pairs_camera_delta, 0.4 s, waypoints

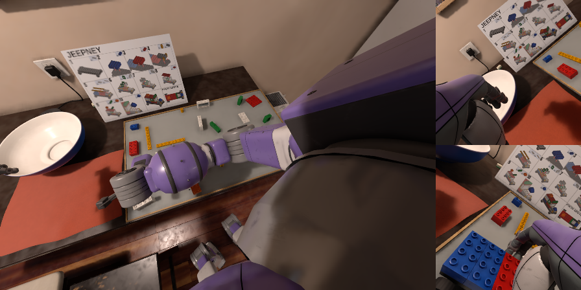R -252 110 536, -3 50 87, -40 -80 44, 62, tips 15 7 124, 23 84 125, 6 84 124, -10 43 56. L -523 116 344, 0 49 87, 19 86 -48, 96, tips 15 12 123, 21 -106 124, 4 -106 125, -13 -107 122. Base. Head -41 61. Camera 579, 0 -48 -87

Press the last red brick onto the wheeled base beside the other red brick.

R: position x=+0 y=+0 z=+0 rotation rx=+0.0 ry=+0.0 rz=-0.1 grip=+19 thumb thumb_x=+0 thumb_y=-8 thumb_z=+0 index index_x=+0 index_y=+10 index_z=+0 middle middle_x=+0 middle_y=+11 middle_z=+1 ring ring_x=+0 ring_y=-1 ring_z=+5 | L: position x=+0 y=+0 z=+0 | base forward=+0 left=+0 turn_left=+0.0
